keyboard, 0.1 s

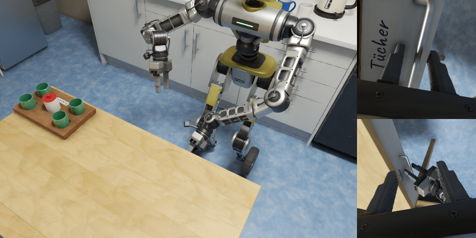R -63 770 920, 5 91 -41, 49 34 80, 55. L 38 986 698, -57 46 -68, 24 88 40, 33. Base. Camera 1691, 1 72 69, 100 -1 0

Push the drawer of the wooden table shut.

L> d1 r1 w1
